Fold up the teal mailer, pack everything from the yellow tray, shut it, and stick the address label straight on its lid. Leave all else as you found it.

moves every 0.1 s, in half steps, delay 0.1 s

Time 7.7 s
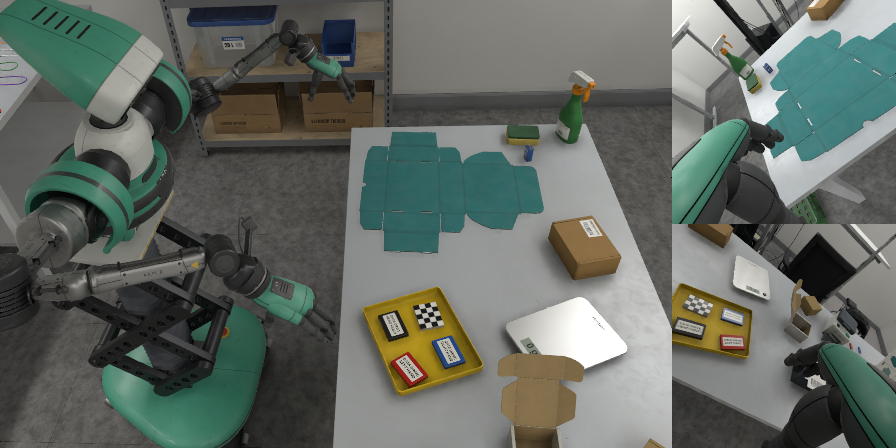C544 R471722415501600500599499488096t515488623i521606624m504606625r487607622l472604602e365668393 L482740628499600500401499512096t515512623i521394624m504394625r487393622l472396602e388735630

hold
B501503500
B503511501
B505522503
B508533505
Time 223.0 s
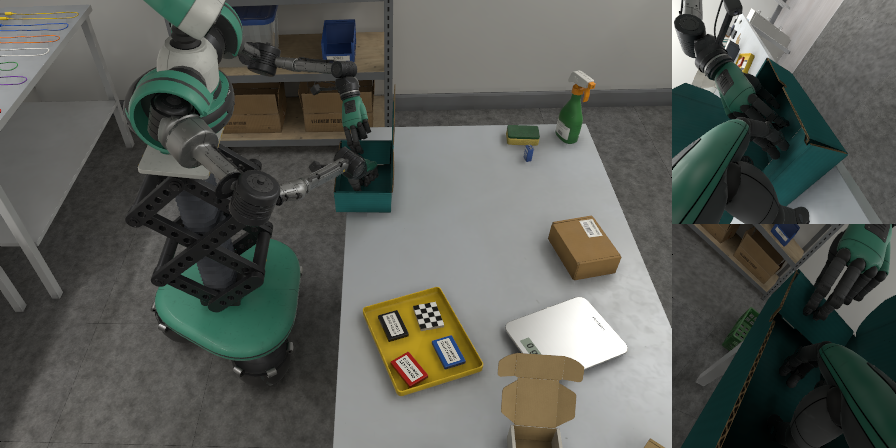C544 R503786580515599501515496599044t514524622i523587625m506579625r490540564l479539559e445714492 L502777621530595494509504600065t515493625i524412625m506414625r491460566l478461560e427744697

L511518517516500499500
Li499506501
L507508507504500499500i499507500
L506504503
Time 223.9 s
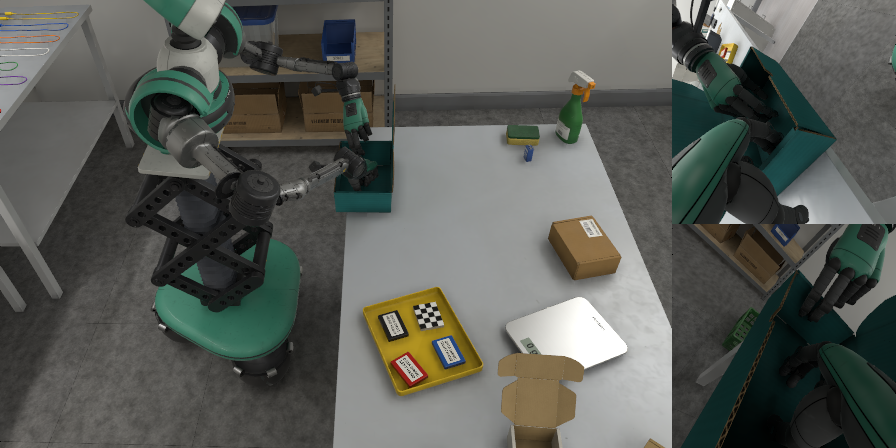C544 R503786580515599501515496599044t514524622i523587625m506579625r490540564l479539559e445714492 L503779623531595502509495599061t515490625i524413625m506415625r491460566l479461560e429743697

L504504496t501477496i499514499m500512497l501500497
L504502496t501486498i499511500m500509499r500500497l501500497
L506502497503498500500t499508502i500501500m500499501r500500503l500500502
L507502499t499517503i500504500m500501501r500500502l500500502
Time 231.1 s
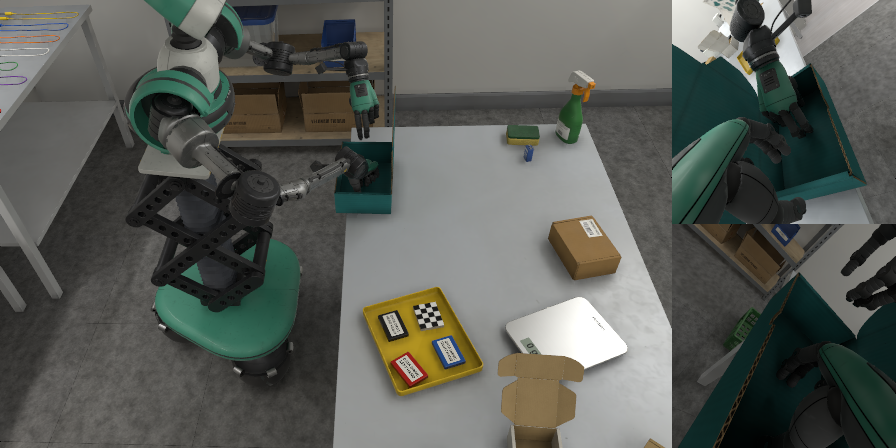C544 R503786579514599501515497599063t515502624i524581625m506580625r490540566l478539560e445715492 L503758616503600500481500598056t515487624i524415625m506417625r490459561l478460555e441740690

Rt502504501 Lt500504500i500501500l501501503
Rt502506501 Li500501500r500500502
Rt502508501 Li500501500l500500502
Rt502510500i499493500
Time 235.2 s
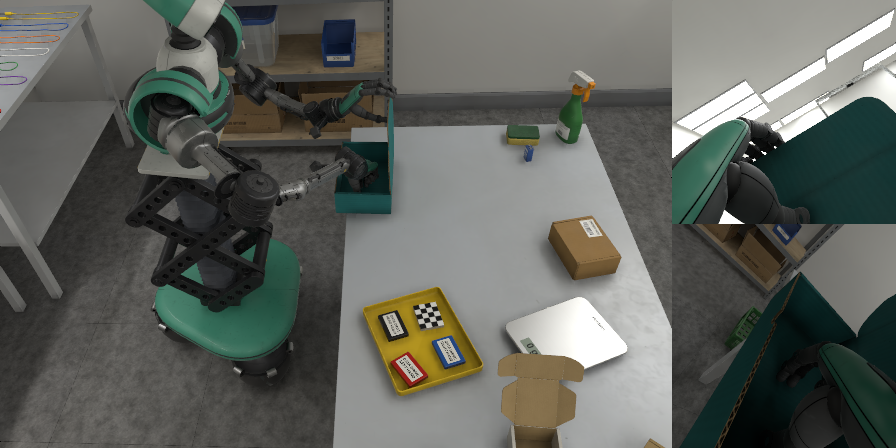C544 R503786578514599500515498599056t515508625i523579625m506580625r490540566l478539560e444714492 L521730597595518475483598504067t515493624i521409625m504413625r488412622l472410609e422758678

Rt500502500 L483548499496502481500i500507501
Rt500503500i502509500 L486556500i500506501r500500499l500502501
Rt500503500 L490564501t500496500r500501500l500503501
Rt500504500i502509501 L493572504502500514500t500490500i500511501m500505500r500502500l501503501
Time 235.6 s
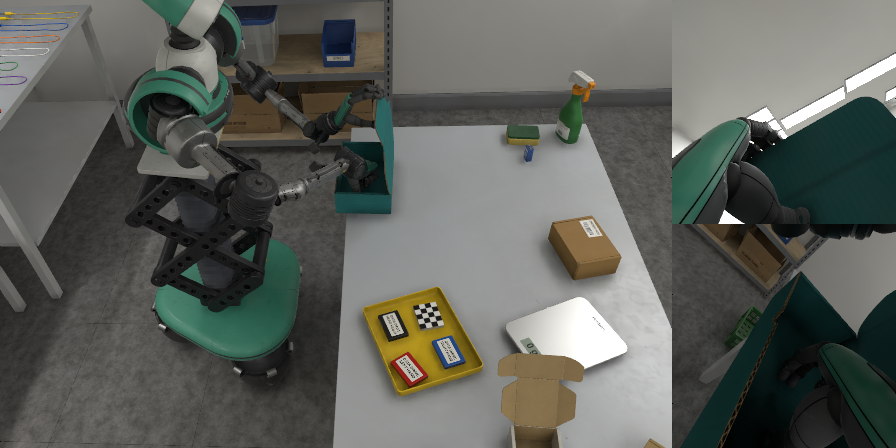C544 R503786578514599500515498599056t515509624i523580625m506580625r490540566l478539560e444714492 L516733597597499474501600500072t515493624i521404624m504410625r487407621l472404607e423757680

Rt500505500 L494564505505500520500t501483499i500514501m500506499r500503501
Rt500506501 L496556507508500529500t500504500i500505501m500502500r500503500l500503501
Rt500506501i502509501 L500556508510498537500t500509500m500502500
Rt500506501 L504544507509498530500i500502500
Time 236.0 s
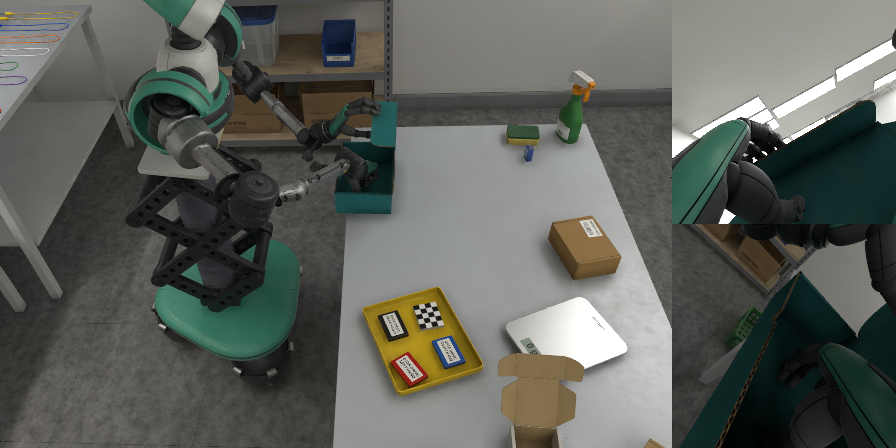C544 R503786578514599500515498599055t515510624i524581625m506580625r490540566l478539560e444714492 L513745598596511473490599503055t516482624i521412625m504412625r487410622l473410609e418758682

Rt500507500 L507526504
Lm500504500r500502500
Ri502508500
Rt499508499 Li500503500m500504500
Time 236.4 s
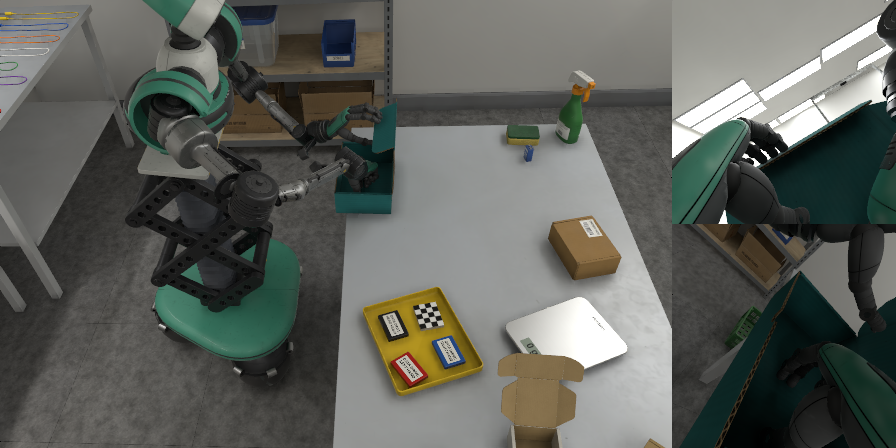C544 R503786578514599500515498599055t516511625i524581626m506580625r490540566l478539560e444714492 L512750598594523474478597506067t515493624i521412625m504411625r487411621l473412610e415758683

Lm500505500
Rt499509499i502507500 L506492503m500505499
L501458501i500503500
L496430501501498507500
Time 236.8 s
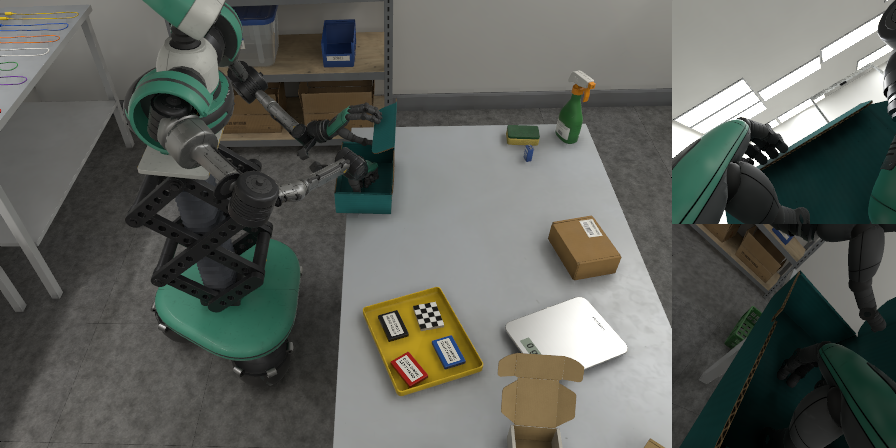C544 R503786578514599500515498599055t515511624i524581625m506580625r490540566l478539560e444714492 L512749598594523474478597507065t515493624i521413625m504413625r487413621l473412610e415758683

Rt499510500 L489416505504498516500
R497518503499500501500t499511500i502506501 L485420519505500523500i500500499m500501500
R498500504500504500500 L486434541508500526500i500498500m500498501r500499500
R498488507503518500500t500509500 L492456562506500521500m500497501
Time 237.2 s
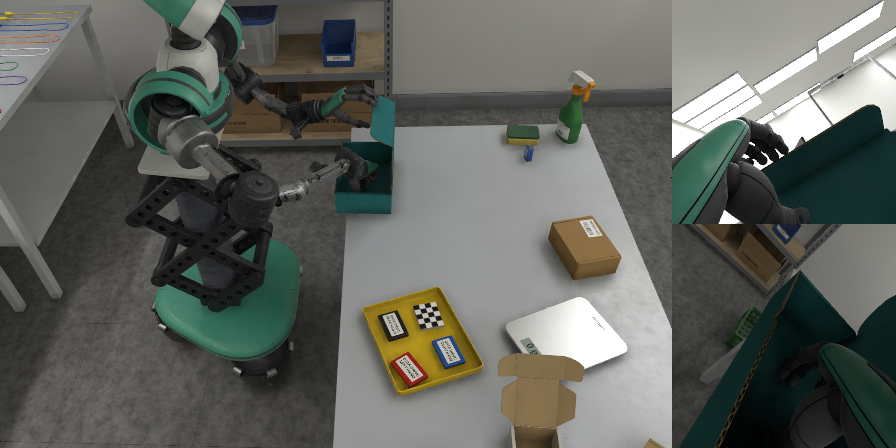C544 R503786578514599500515498599053t515513624i524582625m506580625r490540566l478539560e444714492 L509733599592532476469595508063t515493624i521415625m504416625r487413621l473412610e411759683

R501480510507534496500t500501500i501504500 L497476582504500513500
R501482516511550495500t500494500i499496499e479508487 L503490593501500507500e474440587
R499494520516562493500t500493500i498494499e471540492 L505496594e466436581
R502502523517570492500t500494500e466566502 L507500581500500500500e465446563
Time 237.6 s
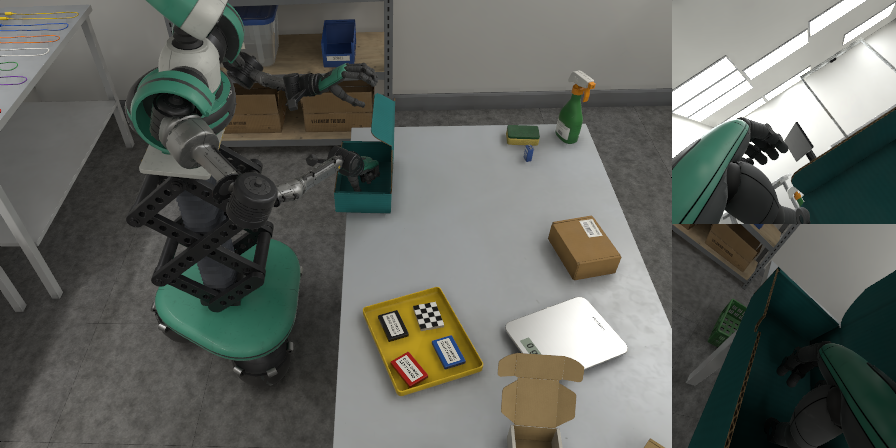C544 R503783580515599501536493593048t515520624i525586626m506580625r490540566l478539560e442714490 L508727615587543477459590511065t515494624i521413625m504413626r487412621l473412610e409750698

R506506524519576491500i499497500 L506502547
R513504529520580489500
R519504529520582489500
R525504526517574489500
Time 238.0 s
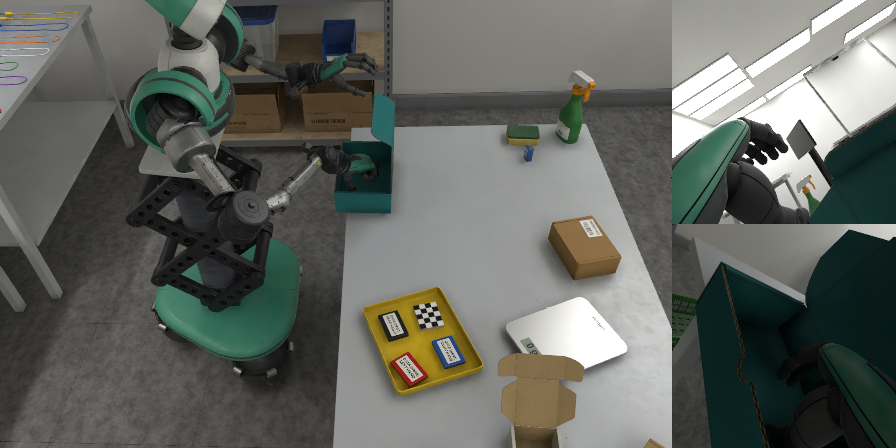C544 R504784585522597505576480562051t514514624i524580625m506580625r490540566l478539560e435729492 L509727626587543476459590511065t515494624i521413625m504413626r487412621l473412610e405743706

R535504520514558492500e502556561
R545508513509540495500t501500500e514532553
R561512503503522497500t502500500e521512540
R571514497e524500532
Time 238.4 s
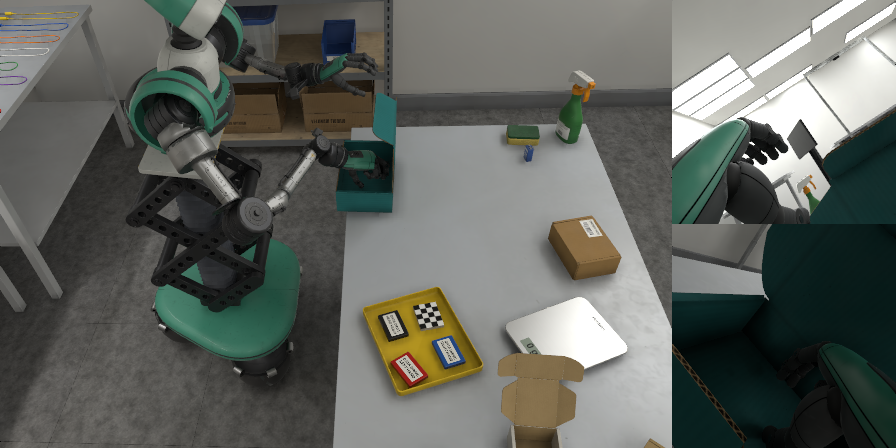C544 R511783589529596505593471523052t513513624i524580625m506580625r490540566l478539560e435741504 L509727626587543477459591511065t515494624i521413625m504413626r487412621l473412610e405743706

R579516494t502501500e527494526
R582516491500500500500e530492526
R582518491500498500500t501502501e529490528
R580518491499498499500t500502501e527488529
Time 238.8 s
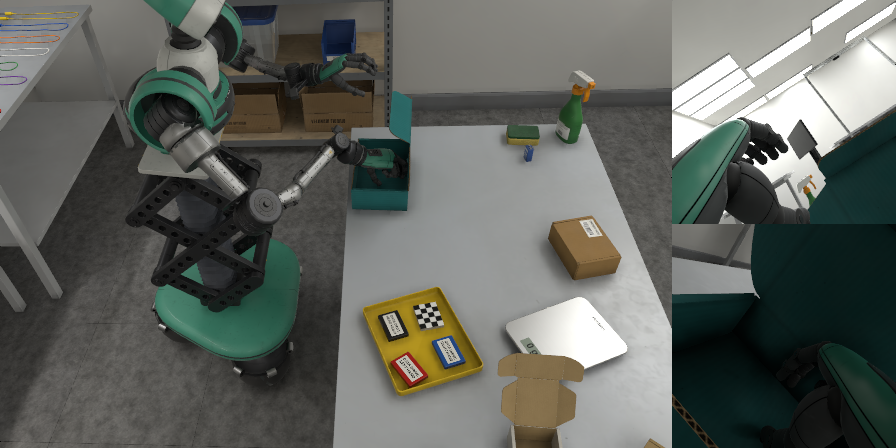C544 R526783589529596505594471520053t516512624i524580625m506580625r490540566l478539560e442740510 L509727626587543477459590511065t515494624i521413625m504413626r487412621l473412610e404743706

R577518491499498499500t499502501e527488532
R563512491499496499500e523488522
R525488485499494499500t497502500
R487460480499492499500t497502500
